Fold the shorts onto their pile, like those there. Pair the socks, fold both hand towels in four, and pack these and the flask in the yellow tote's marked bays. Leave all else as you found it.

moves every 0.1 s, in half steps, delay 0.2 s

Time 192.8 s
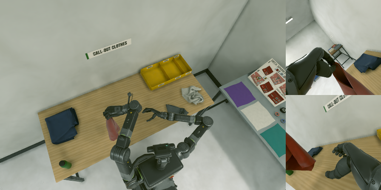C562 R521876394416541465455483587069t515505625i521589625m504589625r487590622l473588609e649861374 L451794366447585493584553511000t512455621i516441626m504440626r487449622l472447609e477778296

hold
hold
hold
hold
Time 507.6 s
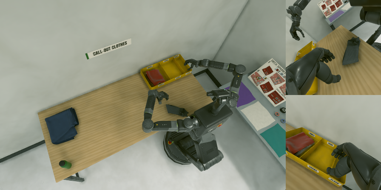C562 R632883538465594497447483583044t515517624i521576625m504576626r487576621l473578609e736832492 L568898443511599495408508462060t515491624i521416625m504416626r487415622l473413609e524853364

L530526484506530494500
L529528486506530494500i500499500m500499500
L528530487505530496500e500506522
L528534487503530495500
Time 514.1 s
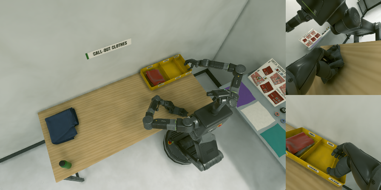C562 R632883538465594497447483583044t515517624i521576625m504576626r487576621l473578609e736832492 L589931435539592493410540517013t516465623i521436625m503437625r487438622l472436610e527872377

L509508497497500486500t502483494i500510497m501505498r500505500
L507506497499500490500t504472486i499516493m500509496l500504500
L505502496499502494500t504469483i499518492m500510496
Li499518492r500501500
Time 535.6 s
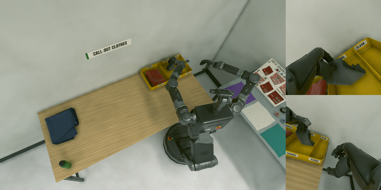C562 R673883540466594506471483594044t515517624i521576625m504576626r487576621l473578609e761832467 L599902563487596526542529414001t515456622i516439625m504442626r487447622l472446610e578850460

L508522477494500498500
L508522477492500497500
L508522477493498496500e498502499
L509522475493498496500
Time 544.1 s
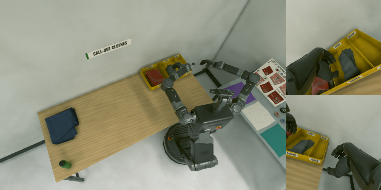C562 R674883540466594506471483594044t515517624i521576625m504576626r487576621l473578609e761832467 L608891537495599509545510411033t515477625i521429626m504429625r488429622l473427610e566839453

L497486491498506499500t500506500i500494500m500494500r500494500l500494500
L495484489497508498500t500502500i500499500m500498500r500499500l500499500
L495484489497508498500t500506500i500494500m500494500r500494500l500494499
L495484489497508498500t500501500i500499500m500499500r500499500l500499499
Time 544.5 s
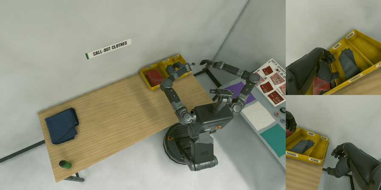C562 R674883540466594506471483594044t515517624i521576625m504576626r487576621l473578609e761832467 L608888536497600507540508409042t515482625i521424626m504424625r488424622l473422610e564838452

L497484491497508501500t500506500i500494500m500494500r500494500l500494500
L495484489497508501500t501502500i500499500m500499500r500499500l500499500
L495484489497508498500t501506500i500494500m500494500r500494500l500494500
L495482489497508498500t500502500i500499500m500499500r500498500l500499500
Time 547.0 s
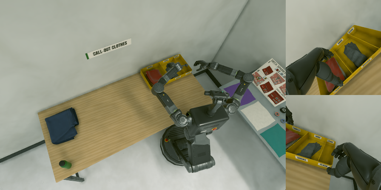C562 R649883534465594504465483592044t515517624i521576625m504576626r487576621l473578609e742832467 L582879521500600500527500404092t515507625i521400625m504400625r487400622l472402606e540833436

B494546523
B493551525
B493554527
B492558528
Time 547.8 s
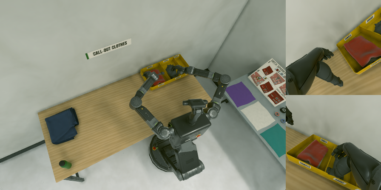C562 R585883514465594499451483586044t515517624i521576625m504576626r487576621l473578609e685832461 L521879490500600500542500409092t515507625i521400625m504400625r487400622l472402605e490833398

B489571535
B490570534
B490571535
R501498498 B489572536
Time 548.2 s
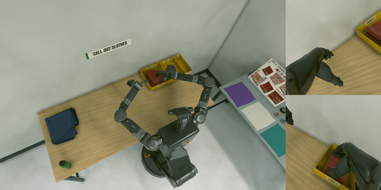C562 R538883491466594495442483579044t515517624i521576625m504576626r487576621l473578609e649832452 L477879459500600500552500415092t515507625i521400625m504400625r487400622l472401605e461833369

B489573536
B489572536
B489572536
B490571535
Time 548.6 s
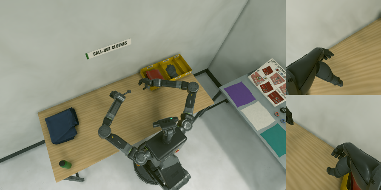C562 R497883465466594491433483572044t515517624i521576625m504576626r487576621l473578609e612832438 L440879427500600500561500421092t515507625i521400625m504400625r487400622l472401605e435833335

B490569534
B490567533
B490566533
B491563531
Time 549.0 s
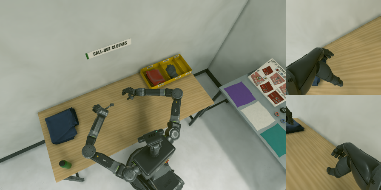C562 R465883440467594488427483566044t515517624i521576625m504576626r487576621l473578609e578832422 L412879397500600500568500427092t515507625i521400625m504400625r487400622l472401605e413833300

B491562531
B492559529
B493554527
B493550525
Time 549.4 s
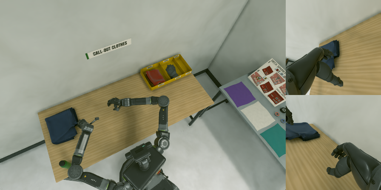C562 R436883411469594485421483559044t515517624i521576625m504576626r487576621l473578609e549832404 L387879364500600500575500434092t515507625i521400625m504400625r487400622l472401605e396833268

B493547523
B494543521
B495538518
B496533516
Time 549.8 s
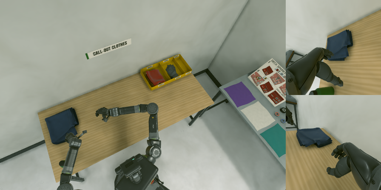C562 R413883385470594483417483553044t515517624i521576625m504576626r487576621l473578609e529832389 L368879334500600500580500440092t515507625i521400625m504400625r487400622l472401605e386833242

B497528514
B497523512
B498518509
B498514507
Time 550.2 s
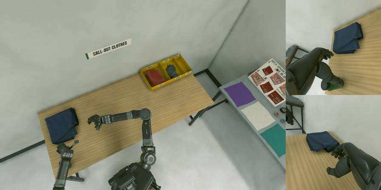C562 R402883371471594481415483549044t515517624i521576625m504576626r487576621l473578609e517832378 L359879318500600500582500443092t515507625i521400625m504400625r487400622l472401605e380833226

B499509504
hold
hold
hold
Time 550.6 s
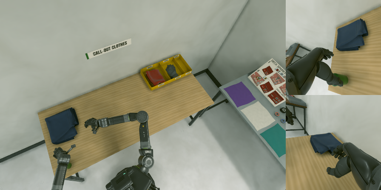C562 R399883367471594481414483548044t515517624i521576625m504576626r487576621l473578609e513832375 L357879314500600500583500444092t515507625i521400625m504400625r487400622l472401605e379833220

hold
hold
hold
hold
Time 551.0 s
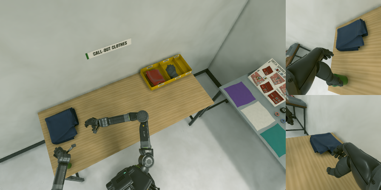C562 R400883368471594481414483548044t515517624i521576625m504576626r487576621l473578609e513832375 L357879315500600500583500444092t515507625i521400625m504400625r487400622l472401605e379833221

hold
hold
L497498491
L493498481
L492500473
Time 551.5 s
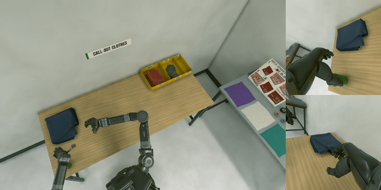C562 R400883368471594481414483548044t515517624i521576625m504576626r487576621l473578609e513832375 L357879314500600500583500444092t515507625i521400625m504400625r487400622l472401605e378833220

L488502468
L487504465
L486508464
L486510467500502500500
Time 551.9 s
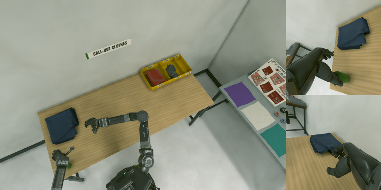C562 R400883368471594481414483548044t515517624i521576625m504576626r487576621l473578609e513832375 L355880308500600500583500444092t515507625i521400625m504400625r487399622l472401605e377834214

L487512470
L489512473
L492514476
L493516478t500499500
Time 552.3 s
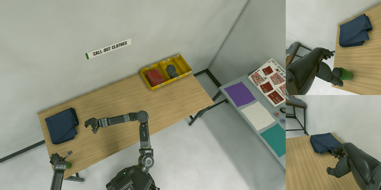C562 R400883368471594481414483548044t515517624i521576625m504576626r487576621l473578609e513832375 L351883302500600500582500443092t515507625i521400625m504400625r487399622l472401605e376837208

L493520481
L493528481t500497501i500503501m500501500e498508484
L496532485t500499500i500501500r500501500l500499500
L497532491t500496501i500502501
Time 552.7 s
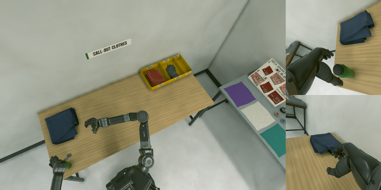C562 R400883368471594481414483548044t515517624i521576625m504576626r487576621l473578609e513832375 L350889298500600500582500443089t515505625i521401626m504401625r487400622l472401605e376839204

L499532494t500501500i500500499m500501500l500501500
L501532496t500498500i500501500r500501500
L501532498t500489502i500505501m500503500r500502500
L503532499t500500499i500501500m500501500l500499500
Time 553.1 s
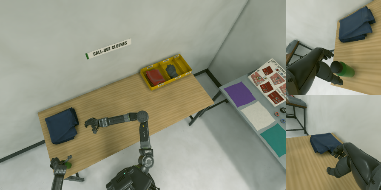C562 R400883368471594481414483548044t515517624i521576625m504576626r487576621l473578609e513832375 L349895297500600500582500443087t515504625i521403626m504402625r487400622l472402605e375842203

L501534498t500497500i500503500m500502500r500502500l500500501
L501532498t500507498i500497499m501500500l500499500
L501528498t500502500i500498500m500501500l500501501
L501520498t500495500i500502500m500503500
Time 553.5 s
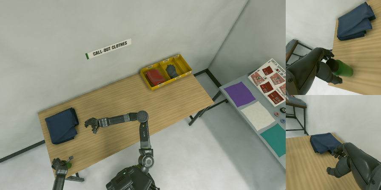C562 R400883368471594481414483548044t515517624i521576625m504576626r487576621l473578609e513832375 L349903297500600500582500443083t515502625i521404626m504403625r487403622l472401605e375846204

L501514498t500499500i500501500m500501500
L501506498t500493501i500504501m500502500
Lt500504499i500498499m500498500
L501498498i500498499
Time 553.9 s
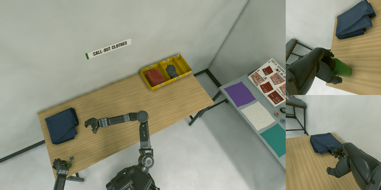C562 R400883368471594481414483548044t515517624i521576625m504576626r487576621l473578609e513832375 L349906297500600500582500443078t515499626i521406626m504405625r487403622l472402606e375848204

hold
Lt500500499i500502500m500503500r500502500
Lt500497500m500501500r500505500l500503502
Lt500483501i500510501m500505500l500504502
Lt500498500i500501500m500501500l500501501
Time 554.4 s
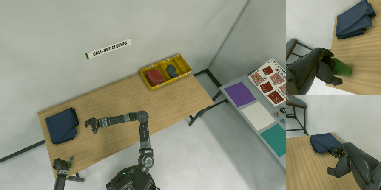C562 R400883368471594481414483548044t515517624i521576625m504576626r487576621l473578609e513832375 L349906297500600500582500443081t515501624i521405625m504405625r487404622l472402606e375848204

Lt500489500i500505500m500504500r500505500l500503501
Lt500503499i500500499m500502500r500501500
Li500499500m500501500r500503500l500503501
Lt501489499i500505500m500503499r500504500l500502500
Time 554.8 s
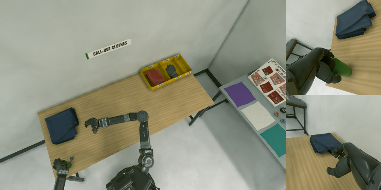C562 R400883368471594481414483548044t515517624i521576625m504576626r487576621l473578609e513832375 L349906297500600500582500443066t515491625i521411626m504409625r488410622l472409609e375848204

Lt501475497i500513500m500508499r500506500l500502500
Lt500501500i500501500m500502500r500501500l500498499
L501498498i500499500m500504501r500504500l499499499
Lm500505501r500505500l499498499e501492503
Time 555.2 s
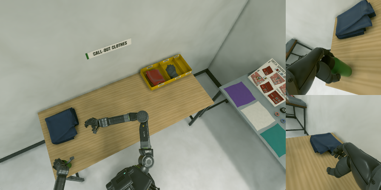C562 R400883368471594481414483548044t515517624i521576625m504576626r487576621l473578609e513832375 L349906297500600500582500443054t515484624i521415626m504414625r488415622l474416611e375848204

Lt500502500i500499500m500505500l499498499
Lt500498500i500500499m500502500r500503500l499498498
Lt501481498i500509499m500503499l499501498
Lt502466493i500517498m500508498
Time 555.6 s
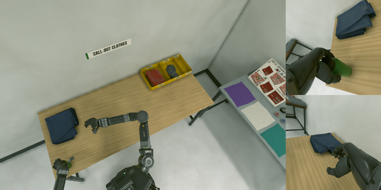C562 R400883368471594481414483548044t515517624i521576625m504576626r487576621l473578609e513832375 L349906297500600500582500443060t515491624i521414625m504419625r488420622l473416611e375846204

Lt503459489i500520498m500510498r500501500l500502499
Lt503469492i499517498l500501500
Lt503466491i499522497m500515497r500505500l500504500
Lt503464489i499525496m501516497
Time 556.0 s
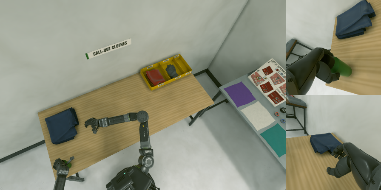C562 R400883368471594481414483548044t515517624i521576625m504576626r487576621l473578609e513832375 L350906297500600500582500443050t515483624i521417625m504419625r488421622l473419609e375846204

Lt503463488
Li499523496m501514497
Lt503464489
Lt503465490i499522497
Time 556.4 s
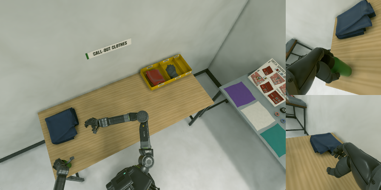C562 R400883368471594481414483548044t515517624i521576625m504576626r487576621l473578609e513832375 L350906297500600500582500443049t515483624i521418625m504420625r488425622l473423609e375846204

Lt503467491i499521497m501513497
Lt503465490i499522497m501514497
Lt504462488i499523496
hold
Lt504461487i499524495m501515496
L501498498
L501490498
L501482498i499524496
L502468501
L503458499
L504452501
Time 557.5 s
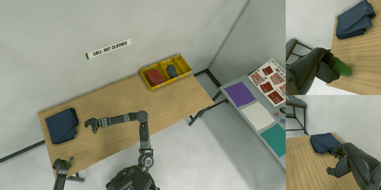C562 R399883368471594481414483548044t515517624i521576625m504576626r487576621l473578609e513832375 L349903297500600500582500443049t515483624i521418625m504420625r488425622l473423609e375846204

L504456501
L504460505
L504462505
L506464506
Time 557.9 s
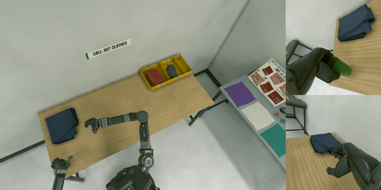C562 R400883368471594481414483548044t515517624i521576625m504576626r487576621l473578609e513832375 L350894298500600500582500443049t515483624i521418625m504420625r488425622l473423609e375842204

L506464506
L507464507
L507466507e503480509
L509468508
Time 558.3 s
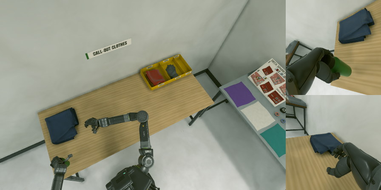C562 R400883368471594481414483548044t515517624i521576625m504576626r487576621l473578609e513832375 L351889300500600500582500443049t515483624i521418625m504420625r488425622l473423609e376839206

L509468511
L512470515
L512472518
L511474519
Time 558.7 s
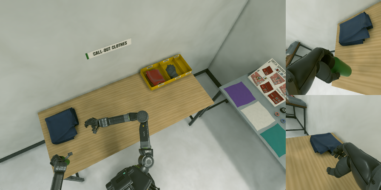C562 R400883368471594481414483548044t515517624i521576625m504576626r487576621l473578609e513832375 L353883302500600500582500443049t515483624i521418625m504420625r488425622l473423609e376836208

L511476517
L510480514
L508484510
L505490503
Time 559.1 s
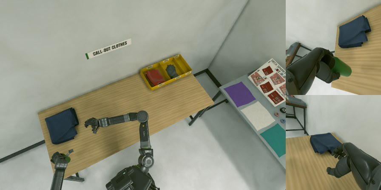C562 R400883368471594481414483548044t515517624i521576625m504576626r487576621l473578609e513832375 L355879307500600500582500443049t515483624i521418625m504420625r488425622l473423609e377834212

hold
hold
hold
B500498499
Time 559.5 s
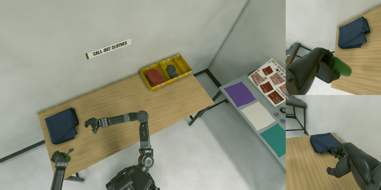C562 R400883368471594481414483548044t515517624i521576625m504576626r487576621l473578609e513832375 L355878307500600500582500443049t515483624i521418625m504420625r488425622l473423609e377834213

B501494497
B502489495
B502484492
B502480490
B502476488
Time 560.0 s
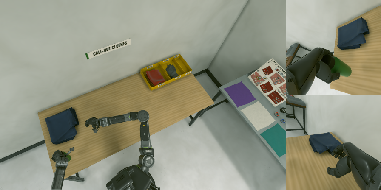C562 R402883371471594482415483549044t515517624i521576625m504576626r487576621l473578609e517832379 L357878311500600500582500442049t515483624i521418625m504420625r488425622l473423609e379834219

B503471486
B504467484
B504464482
B504460480
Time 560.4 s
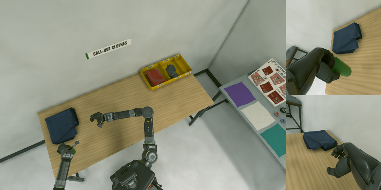C562 R415883387470594483417483553044t515517624i521576625m504576626r487576621l473578609e528832388 L367878329500600500579500438049t515483624i521418625m504420625r488425622l473423609e384834234

B505457479
B505453477
L503494499 B505449475
Lt503462487 B505446473
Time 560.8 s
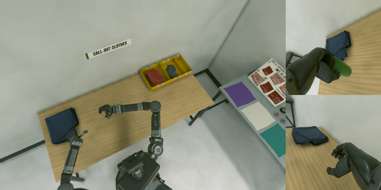C562 R433883409469594485421483558044t515517624i521576625m504576626r487576621l473578609e547832402 L381878354500600500575500434049t515483624i521418625m504420625r488425622l473423609e392834258

B506444472
B506442471
B506439470
B506437469
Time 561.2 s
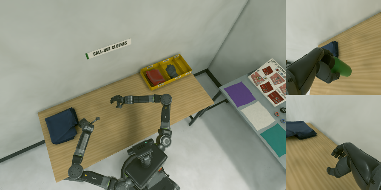C562 R456883432468594487425483564044t515517624i521576625m504576626r487576621l473578609e572832419 L400878381500600500570500428049t515483624i521418625m504420625r488425622l473423609e406834288

B506436469
B506434467
B506432467
B507432467
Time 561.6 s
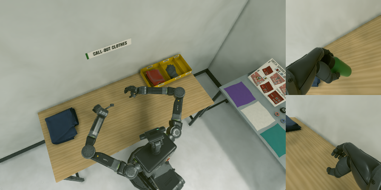C562 R487883458467594490432483571044t515517624i521576625m504576626r487576621l473578609e603832435 L427878413500600500562500422049t515483624i521418625m504420625r488425622l473423609e425834321

B507431466
B506431465
B506432466
B506431466
